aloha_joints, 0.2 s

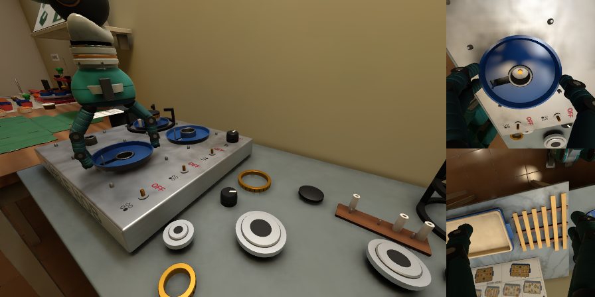R joints -15 89 57 125 -70 116 126, 237 -435 274, 0 0 -100, 0 100 0, 126, tips 0 -75 146, 12 74 147, -12 74 147. L joints 71 119 -86 136 -90 58 25, 254 427 85, 1 0 -100, 99 -16 1, 104, tips 0 62 146, 12 -60 147, -12 -60 147. Torso joints 475. Base. Head 45 26. Camera 173 65 238, 63 64 -44, 71 -71 0
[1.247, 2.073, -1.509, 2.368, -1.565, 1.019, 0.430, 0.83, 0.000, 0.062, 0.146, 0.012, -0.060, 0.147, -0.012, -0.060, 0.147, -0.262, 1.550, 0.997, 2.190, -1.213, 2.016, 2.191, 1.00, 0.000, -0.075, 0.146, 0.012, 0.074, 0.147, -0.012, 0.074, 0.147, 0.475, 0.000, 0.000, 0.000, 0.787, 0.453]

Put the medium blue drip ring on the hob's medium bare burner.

[1.231, 2.057, -1.521, 2.364, -1.590, 0.998, 0.444, 0.71, 0.000, 0.053, 0.147, 0.012, -0.053, 0.148, -0.012, -0.053, 0.148, -0.262, 1.550, 0.997, 2.190, -1.213, 2.016, 2.190, 1.00, 0.000, -0.075, 0.146, 0.012, 0.074, 0.147, -0.012, 0.074, 0.147, 0.475, 0.000, 0.000, 0.000, 0.784, 0.453]
